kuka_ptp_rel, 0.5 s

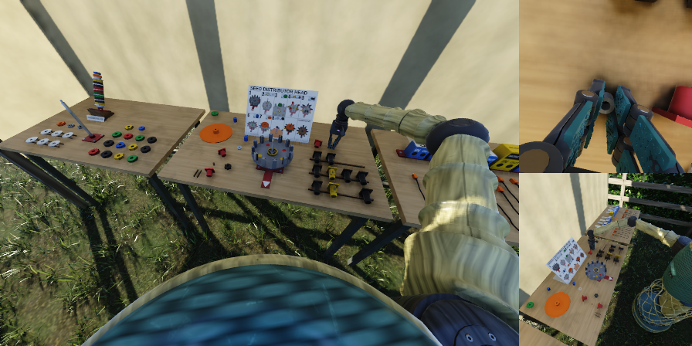R joints 93 49 65 60 104 72 -141, 898 -555 827, 0 1 -100, 50 87 0, 15. Torso joints 647. Base. Head -7 48. Camera 129 -11 1493, 66 -9 -74, -13 -99 0

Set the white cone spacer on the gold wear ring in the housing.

PTP_REL {A1 3.89, A2 1.05, A3 -0.22, A4 4.54, A5 -0.63, A6 2.55, A7 3.37}
GRIP(5.1)
